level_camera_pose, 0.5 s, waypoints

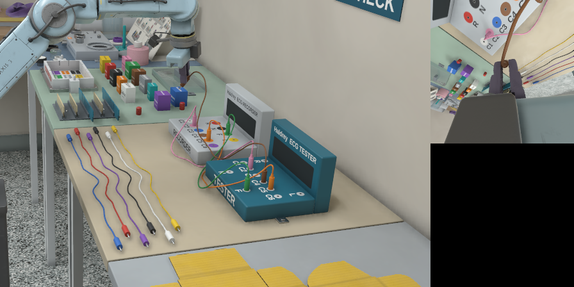R -44 460 1631, 11 99 13, -27 16 -95, 11. Base. Camera 659, 3 37 93, 100 -8 0
R489615658511599513473516405011 B500500500

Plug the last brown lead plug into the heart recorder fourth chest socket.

R502626656541591505491509401000
